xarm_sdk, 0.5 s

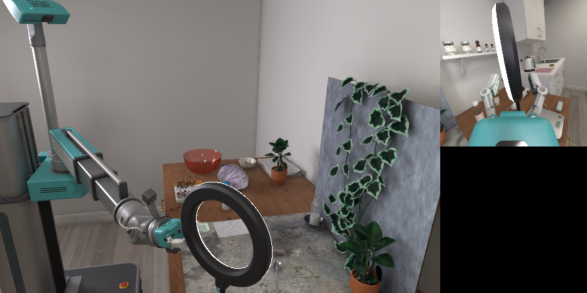R 494 -859 404, 53 -76 38, -79 -61 -12, 50. Camera 440 -1418 794, 17 92 -34, 98 -18 0
arm.set_servo_cartesian([493.8, -858.6, 404.1, -17.0, -66.6, 143.4])
arm.set_gripper_position(601)

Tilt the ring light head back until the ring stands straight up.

arm.set_servo_cartesian([467.3, -824.1, 404.6, -17.0, -66.7, 143.4])
arm.set_gripper_position(734)
